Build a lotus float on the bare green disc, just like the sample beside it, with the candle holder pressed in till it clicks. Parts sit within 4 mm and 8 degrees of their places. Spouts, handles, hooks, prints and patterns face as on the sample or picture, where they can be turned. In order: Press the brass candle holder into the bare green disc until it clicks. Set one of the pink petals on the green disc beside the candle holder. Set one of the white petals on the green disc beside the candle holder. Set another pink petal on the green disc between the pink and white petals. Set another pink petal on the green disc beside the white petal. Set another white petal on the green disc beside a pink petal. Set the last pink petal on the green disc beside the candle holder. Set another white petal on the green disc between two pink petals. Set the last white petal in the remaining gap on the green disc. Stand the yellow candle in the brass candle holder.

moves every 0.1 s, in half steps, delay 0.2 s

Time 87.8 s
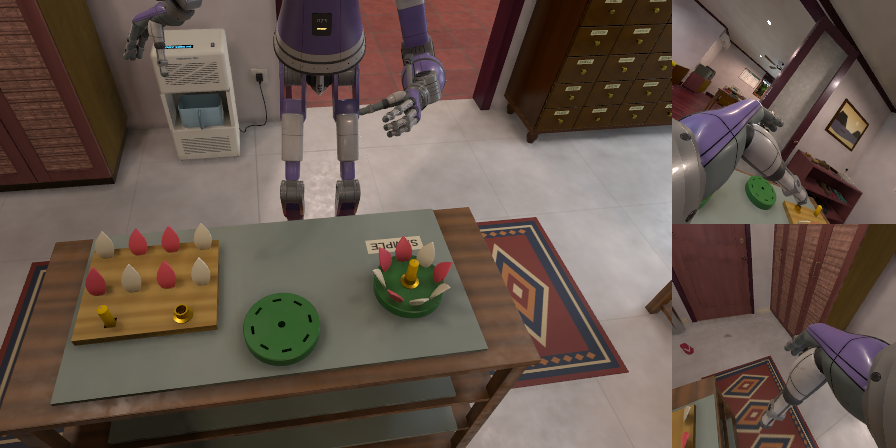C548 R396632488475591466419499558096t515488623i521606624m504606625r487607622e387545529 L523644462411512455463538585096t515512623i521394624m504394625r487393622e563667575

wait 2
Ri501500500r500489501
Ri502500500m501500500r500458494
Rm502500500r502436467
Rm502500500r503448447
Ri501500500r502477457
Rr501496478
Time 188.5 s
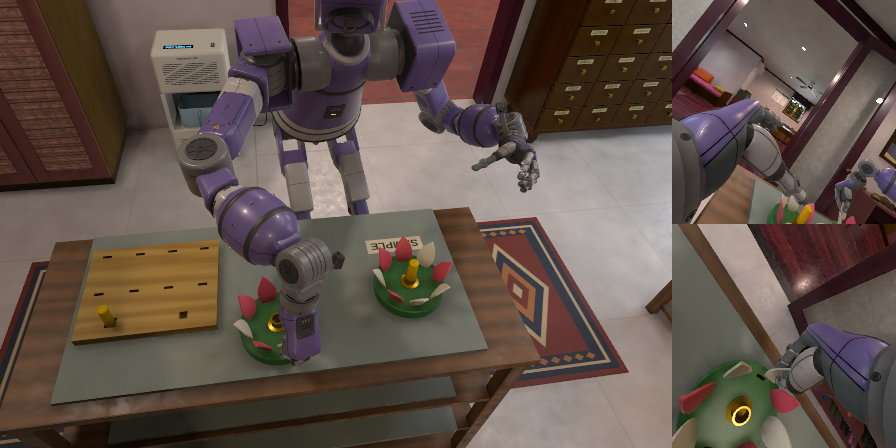C548 R481701357460587529533543416000t515539624i523553625m505553624r490543556e441644417 L593666444426512434442538572096t515512623i521394624m504394625r487393622e582702552

R500506508509490489500
R500508508509490489500
R500508506508492490500
R500508503
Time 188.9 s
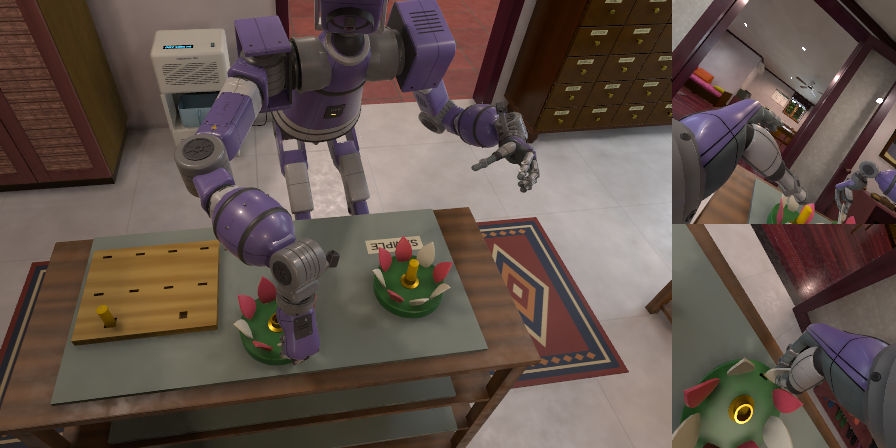C548 R481703359464588531540545420000t515539624i523553625m505553624r490543556e439645418 L593666444426512434442538572096t515512623i521394624m504394625r487393622e582702552

R499510501
R499514501
R499516501
R499516501
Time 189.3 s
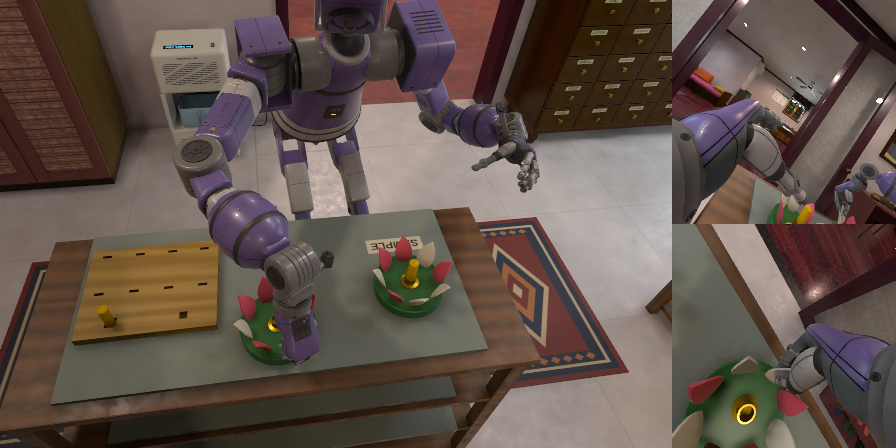C548 R481705359465588532542545421000t514539624i523553625m505553624r490543556e439646418 L593666444426512434442538572096t515512623i521394624m504394625r487393622e582702552

R499518501
R499514501
hold
hold
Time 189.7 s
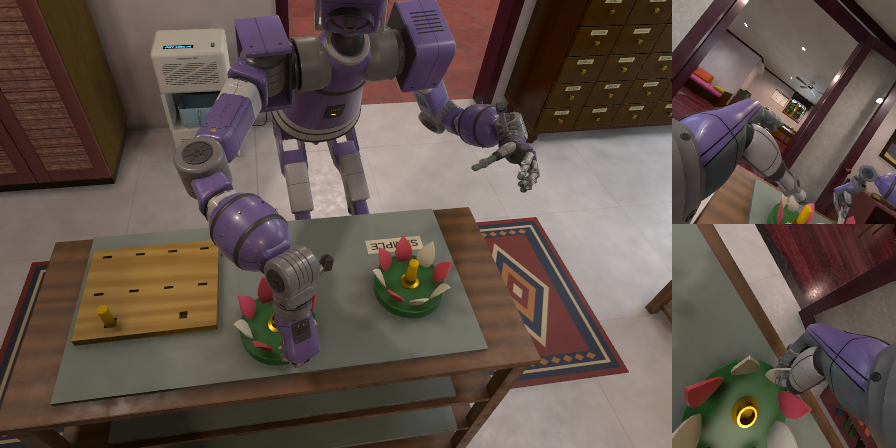C548 R481707359465588532542545421000t514539624i523553625m505553624r490543556e439647418 L593666444426512434442538572096t515512623i521394624m504394625r487393622e582702552

hold
R498516504
R500526506
R498522507
R497518506
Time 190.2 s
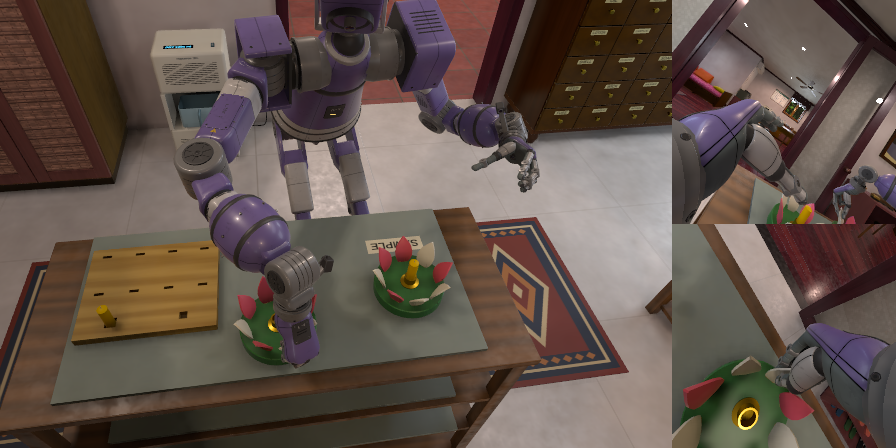C548 R482708359465588532542545421000t514539624i522553625m505552624r490543556e439648418 L593666444426512434442538572096t515512623i521394624m504394625r487393622e582702552

hold
hold
R497508503t504527488i497485493m500488493
R500500500t501510497i499495498m500496498
R503490497501500499500t500499500i501500500m499500500
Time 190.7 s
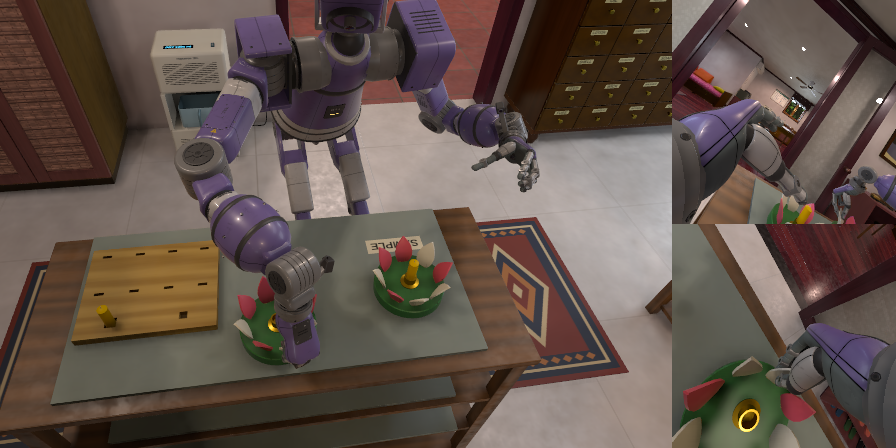C548 R482708360465588532542545421000t514538624i521553625m505552624r490543556e439648418 L593666444426512434442538572096t515512623i521394624m504394625r487393622e582702552

R506476495t500499500i503501500m500501500
R513450488t500498500i501501500m500501500
R516430482499504499500t500498499i500502499m500502499
R504432486496516496500t500495500i501505500m500505499r500499502
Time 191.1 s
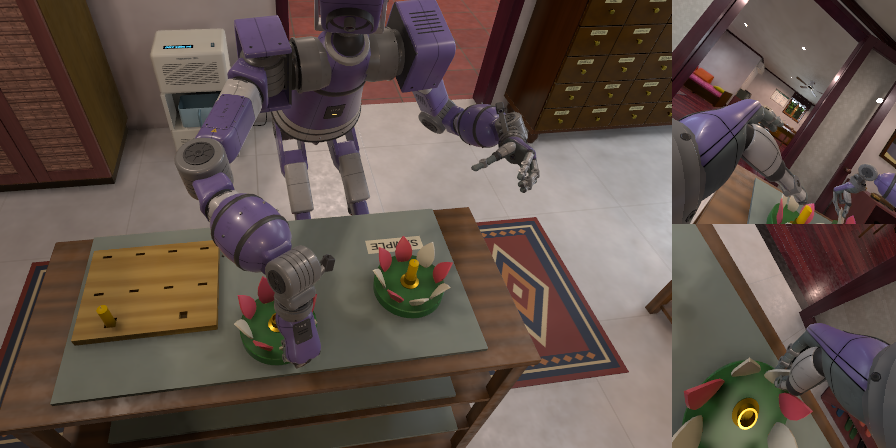C548 R483703358466588532543545422004t514536624i522555625m505555625r490543556e441646418 L592666444426512434442538572096t515512623i521394624m504394625r487393622e582702552

R482446495493528495500t500490500i501512500m500512500r500499505
R445470504492534494500t501486500i501516500m501517501r500499505
R416488514490538492500t501483500i501518500m501519501r500499506
R397500520489538494500r500499505
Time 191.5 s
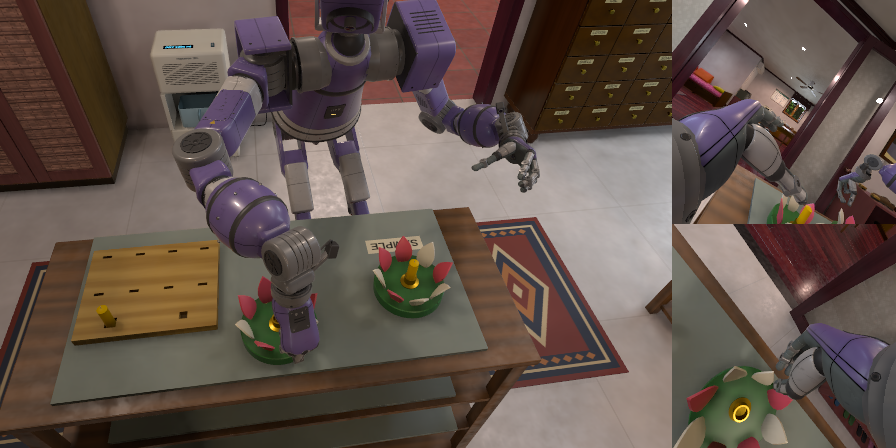C548 R479692357475591533530540413024t514527624i523566625m505566625r490542560e436641419 L593666444426512434442538572096t515512623i521394624m504394625r487393622e582702552

R393502525489538494500r500499504
R393504525489536494500
R393502525487538495500
R393504525489538497500r500500501
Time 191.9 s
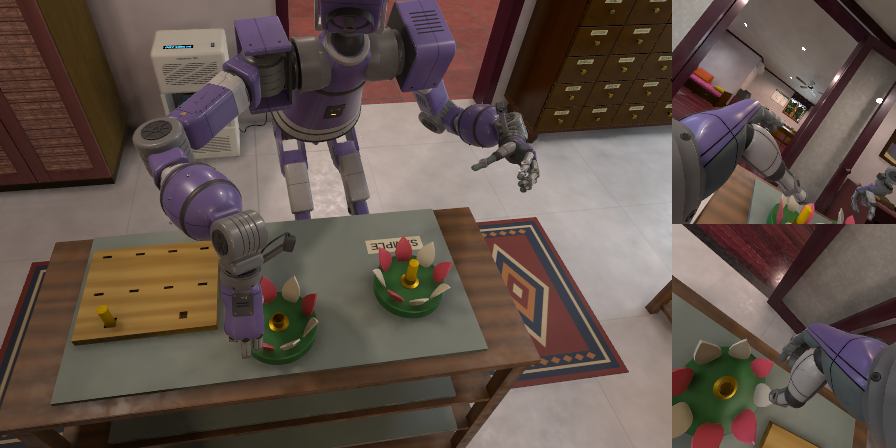C548 R458692361488595530506531405048t515515624i524578625m506579625r490541565e415642429 L593666444426512434442538572096t515512623i521394624m504394625r487393622e582702552

R394502523489536497500
R391504526489538499500
R393504525487538501500
R395504525487536501500
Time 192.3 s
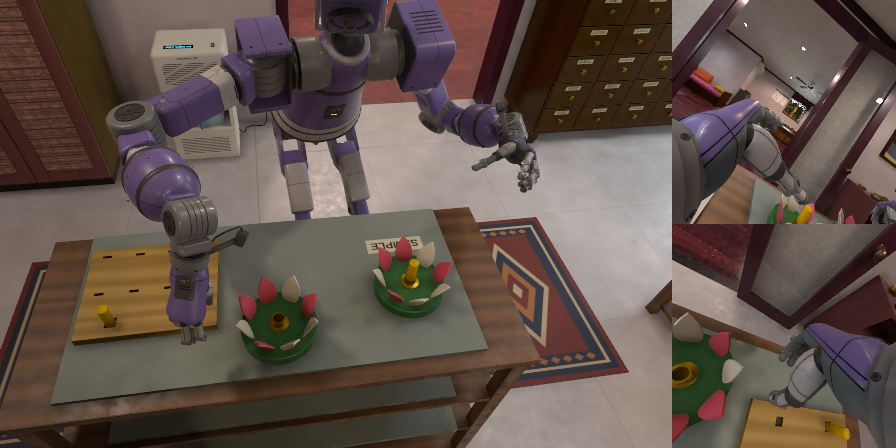C548 R435692366498597523479522405049t515514624i524578625m506579625r490541566e400641442 L593666444426512434442538572096t515512623i521394624m504394625r487393622e582702552

R394502523487538501500
R395502525489538502500
R394504526489538502500
R394504526487536504500
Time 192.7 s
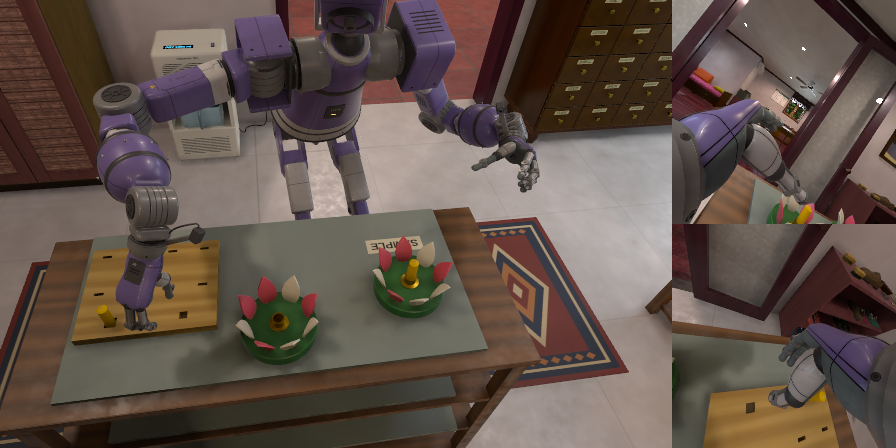C548 R412693371503599514453513413049t515514624i524578625m506579625r490541566e391639455 L593666444426512434442538572096t515512623i521394624m504394625r487393622e582702552

R400504523488536505500
R411510521490536507500
R427516518490536507500
R456518511491528505500
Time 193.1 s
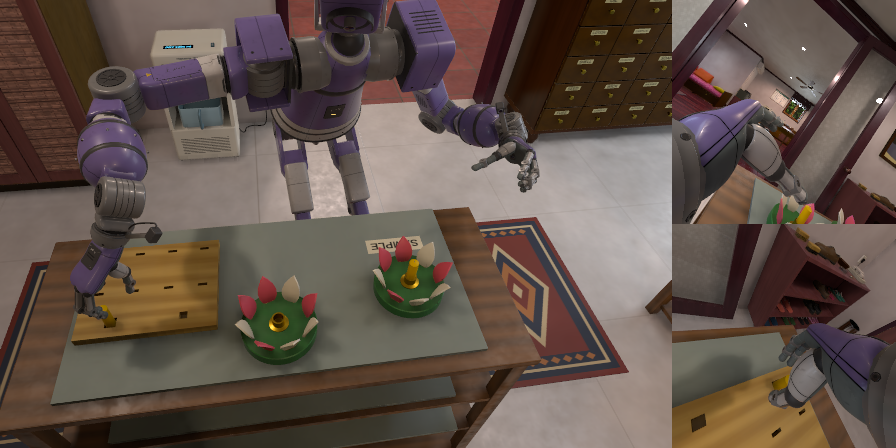C548 R391694376502600504431505428049t515514624i524578625m506579625r490541566e387637464 L593666444426512434442538572096t515512623i521394624m504394625r487393622e582702552

R483518505494516503500
R497512503499506501500
R500504500
hold
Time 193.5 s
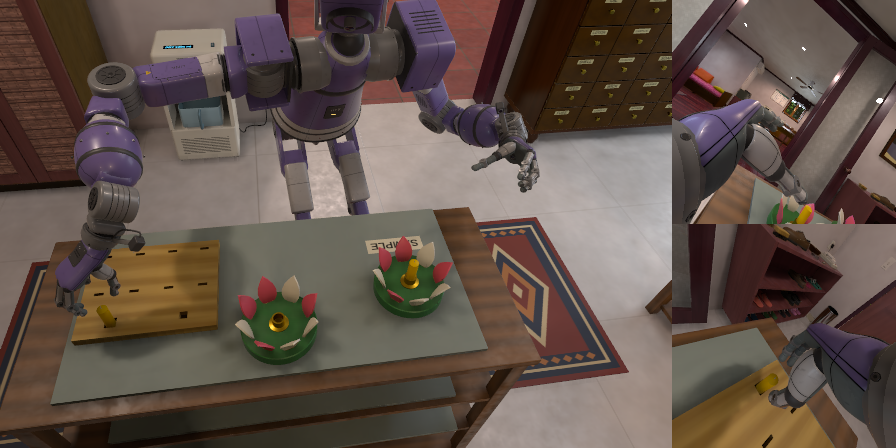C548 R385698377500600500422500438049t515514624i524578625m506579625r490541566e386637466 L593666444426512434442538572096t515512623i521394624m504394625r487393622e582702552

hold
R500514500t500503500i500498500m501498500
R501528499t500509500i500492500m501492500
R501534499t500512500i500489500m500488500
R500532500t500511500i500489500m500488500
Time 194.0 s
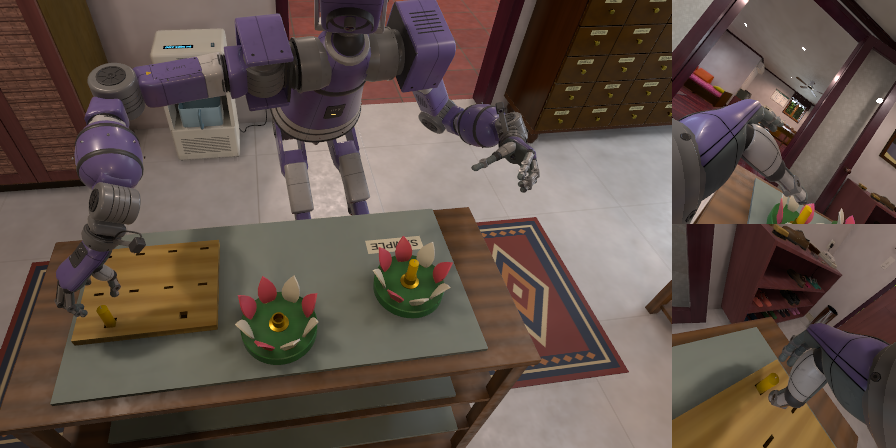C548 R385700377500600500422500438047t515516624i524577625m506578625r490541566e387637465 L593666444426512434442538572096t515512623i521394624m504394625r487393622e582702552

R501526501t500510500i500489500m500489500
R500518500t500508500i500496500m500495500
R500510500t500502500i500496500m500496500
Ri500500501
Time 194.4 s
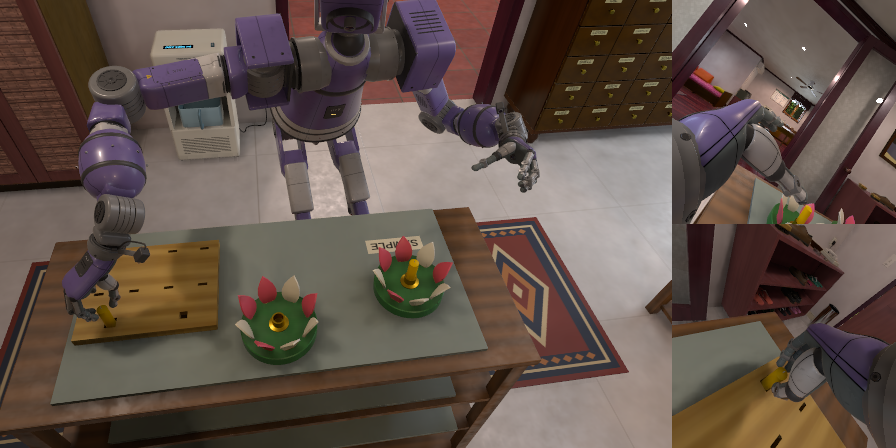C548 R385706377500600500422500438019t515529624i524563625m506563625r490541566e387638464 L593666444426512434442538572096t515512623i521394624m504394625r487393622e582702552

Rt501509497i499494499m500494498r500500499
Rt502522492i498489496m499490495r500500497
Rt502522492
R500498500t502520493i499490496m499491496r500500497
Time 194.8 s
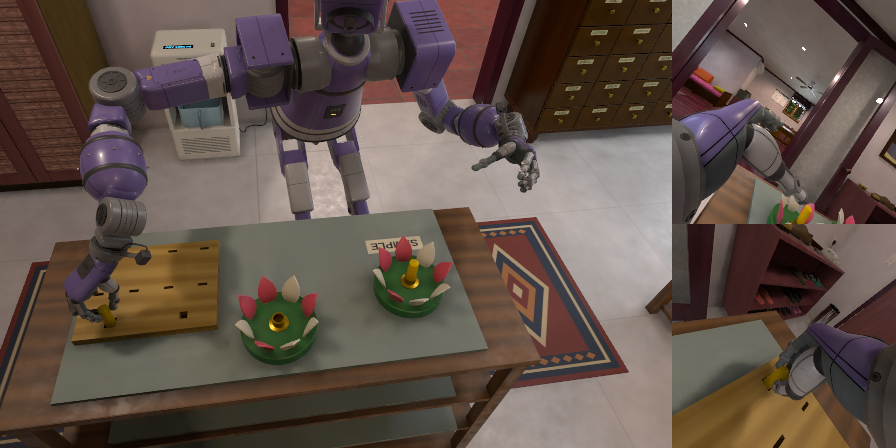C548 R385707377500600500422500438015t515531624i524561626m506561625r490541566e387638464 L593666444426512434442538572096t515512623i521394624m504394625r487393622e582702552

R500488500t502514496i499492498m500493498r500500497
R500474500
R510456499t501513496m500494498r500500497
R526444498500498500500t501511497i499493498r500500497
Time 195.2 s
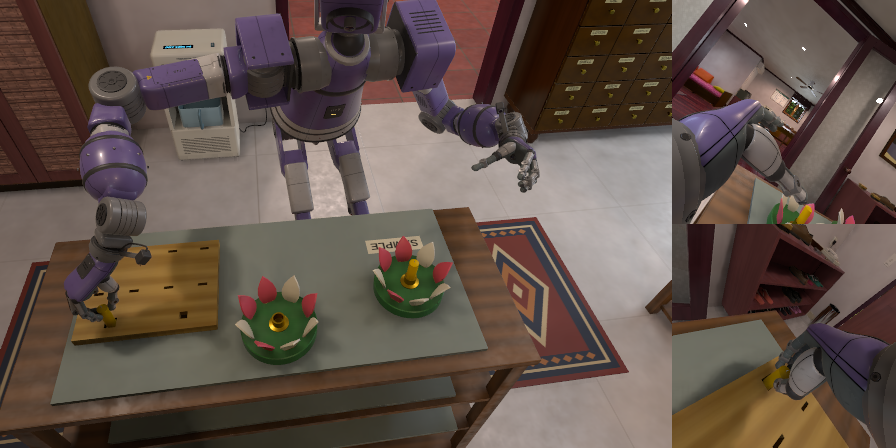C548 R385705377500600500422500438013t515533623i524561625m506560625r490541562e387638464 L593666444426512434442538572096t515512623i521394624m504394625r487393622e582702552

R558452499500492500500t501509498i499494498m500495498
R586472500500488500500t501508498i499495498m500496498r500501497
R603484498500484500500
R605492499501480499500t501507498i499497499m500497499
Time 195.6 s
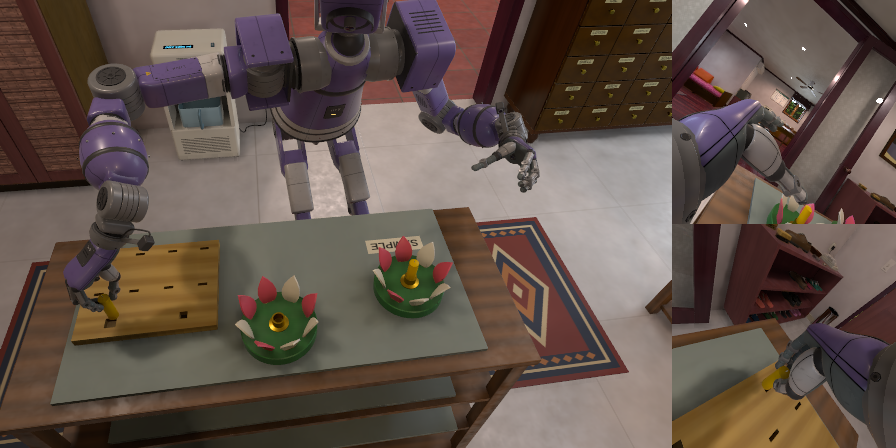C548 R394695377500600499424499435014t515532624i524561625m506560625r490541558e387637464 L593666444426512434442538572096t515512623i521394624m504394625r487393622e582702552

R608494500501476499500r500501499
R608494500500470500500e514504468
R605494499500466500500r500501499e516502467
R606494498500464500500e517502465
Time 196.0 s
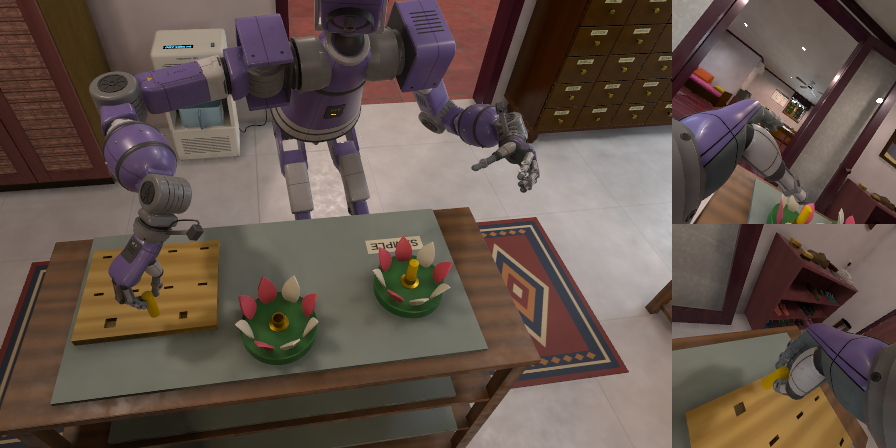C548 R417693377500600500435500424014t515532624i524561625m506560625r490542556e390639458 L593666444426512434442538572096t515512623i521394624m504394625r487393622e582702552

R609494498501462499500
R608492500501464499500
R606494501500470500500
R608494500500474500500
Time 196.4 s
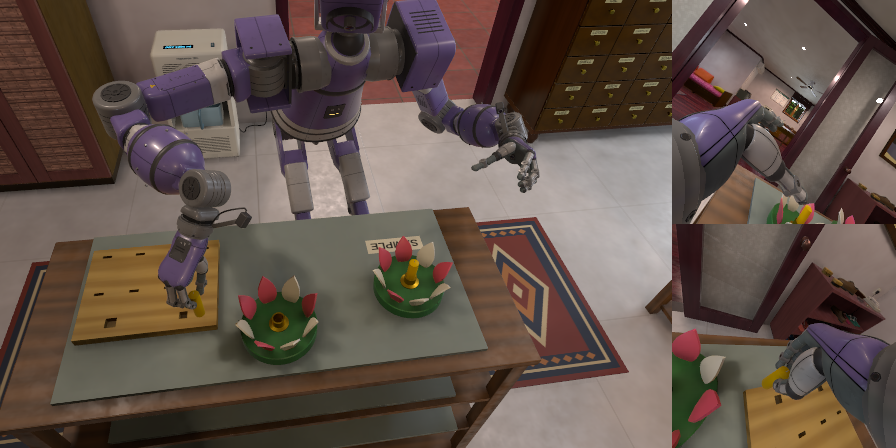C548 R439692377500600500458500409014t515532624i524561625m506560625r490543555e395640450 L593666444426512434442538572096t515512623i521394624m504394625r487393622e582702552

R609494498500478500500
R602496499500484500500
R584502500500488497500
R559508500500492497500
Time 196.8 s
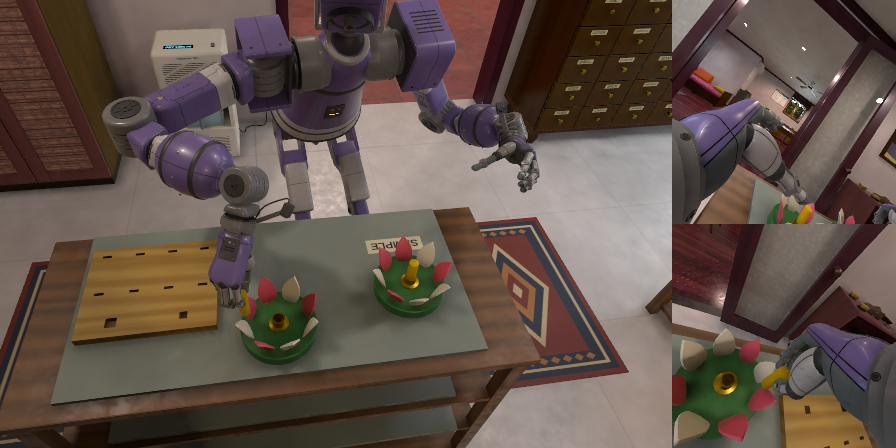C548 R462691377499600500475500403014t515532624i524561625m506560625r490543555e405643438 L593666444426512434442538572096t515512623i521394624m504394625r487393622e582702552

R531516499
R510518499500498500500t500508498i499495499m500496498
hold
R499504501
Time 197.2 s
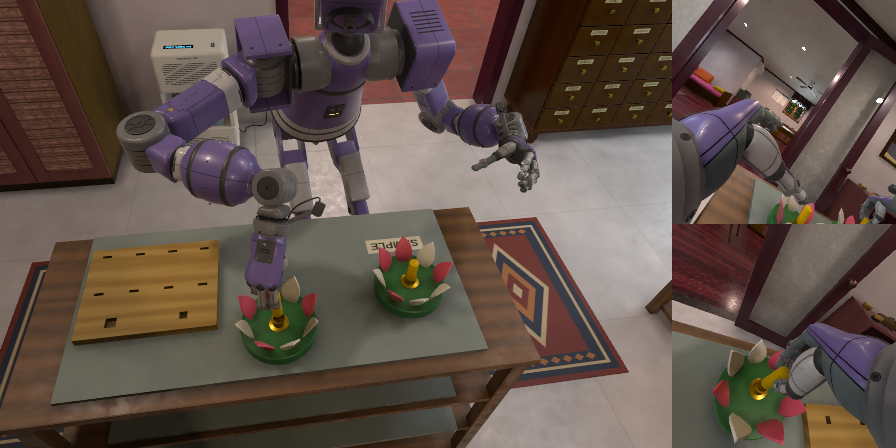C548 R473693377500600500480500402014t515532624i524561625m506560625r490543555e409645434 L593666444426512434442538572096t515512623i521394624m504394625r487393622e582702552

hold
hold
R499504499501500499500
R500508497503500497500
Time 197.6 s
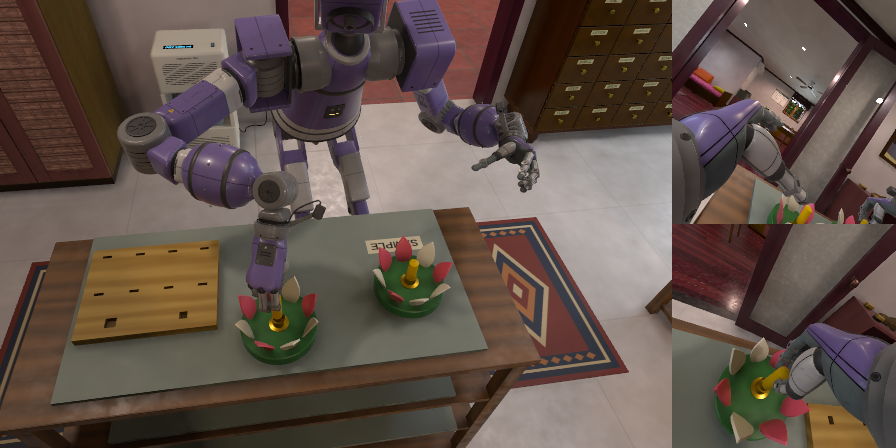C548 R473694377500600500480500402014t515532624i523561626m506560625r490543555e409645434 L593666444426512434442538572096t515512623i521394624m504394625r487393622e582702552

R501510499503500497500t501507498i500497499m500497499
R500512500
R500514500
R500516500
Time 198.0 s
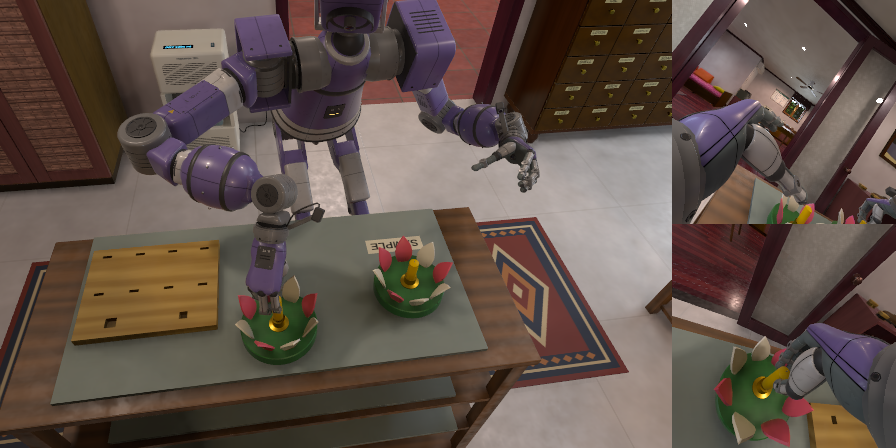C548 R473696377502600502480502402014t515532624i524561626m506560625r490543555e409646434 L593666444426512434442538572096t515512623i521394624m504394625r487393622e582702552

R501512501
Rt501508498i499495498m500496498
Rt501510497i499494498m500495498
Rt501512497
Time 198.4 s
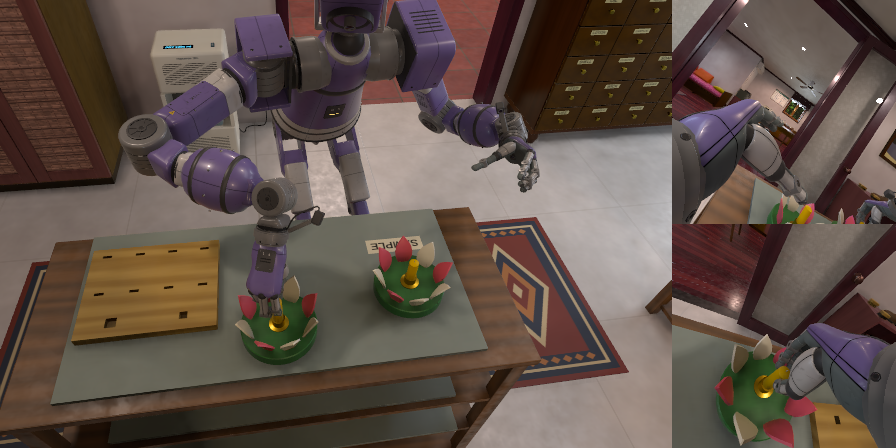C548 R473698377502600501480502402014t515532624i524561625m506560625r490543555e409646434 L593666444426512434442538572096t515512623i521394624m504394625r487393622e582702552

Rt501514496i499493498m500494498
R500510500
R500518500
R499522501t501512496i498494498
R499522501
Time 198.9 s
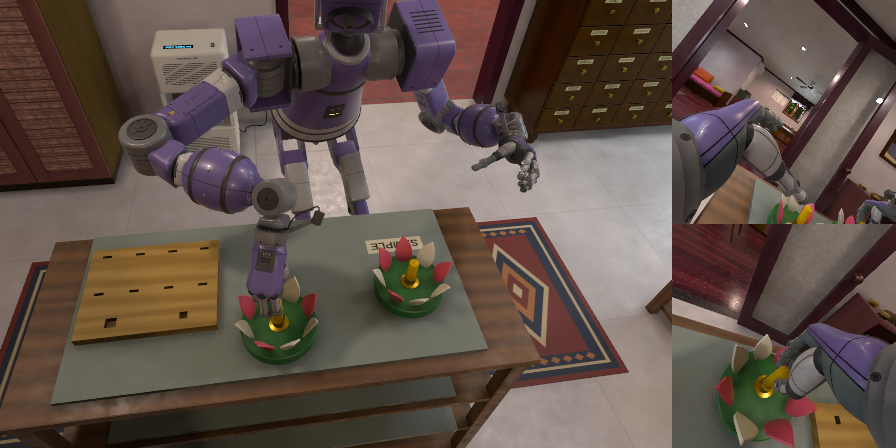C548 R473698376502600501480502402013t515532624i524561625m507560625r490543555e409647434 L593666444426512434442538572096t515512623i521394624m504394625r487393622e582702552

R499524501
R499524501
R499520501t502514496i499493498
Rt502516496m499494498e501496499
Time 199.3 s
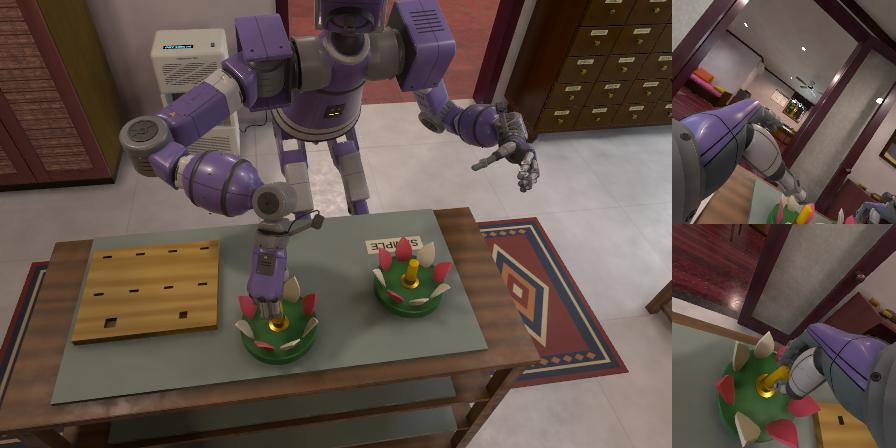C548 R473701376502600501480501402013t515532623i523561625m507560625r490543555e409648434 L593666444426512434442538572096t515512623i521394624m504394625r487393622e582702552

Rt503517495i499492498m499493498
Rm499493497
R499514501t502512496i499494498m500495498
R500508500t501504499i500498499m500498499
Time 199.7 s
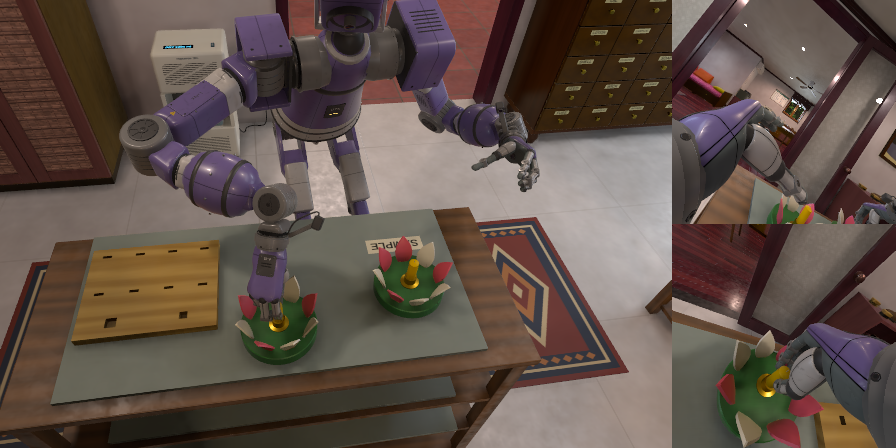C548 R473701376502600501480501402013t515532624i524560625m506559624r490543555e409647434 L593666444426512434442538572096t515512623i521394624m504394625r487393622e582702552

R500500500t500499500i500501500m500501500
R500500500t500499500i500502500m500502500
R500498500t500499500i500502500m500502500
R499490499t500498500i500503500m500503500
R499476499t500494500i500506500m500508500r500499502
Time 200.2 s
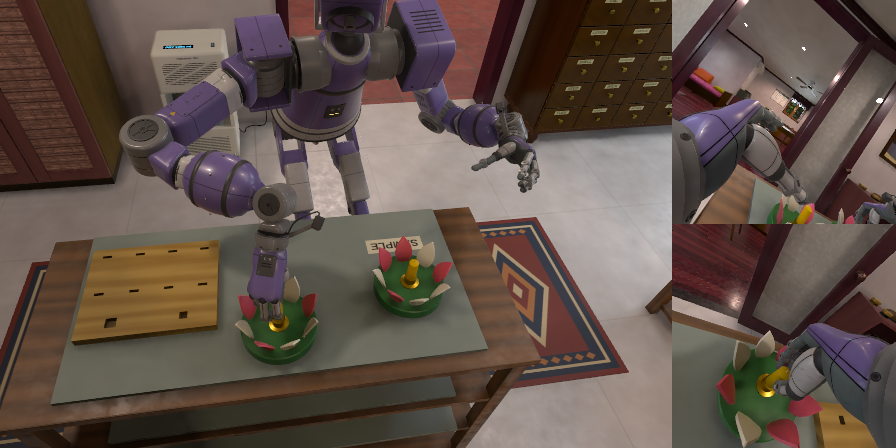C548 R473701376502600502480502402017t514530624i524562625m506561624r490543555e409646434 L593666444426512434442538572096t515512623i521394624m504394625r487393622e582702552

R499460499t500489500i500512500m500513500r500499505
R499450501t501484500i500516500m500516500r500499505
R494458508t501483501i500517500m500517501r500499505
R486470518t500489501r500499505
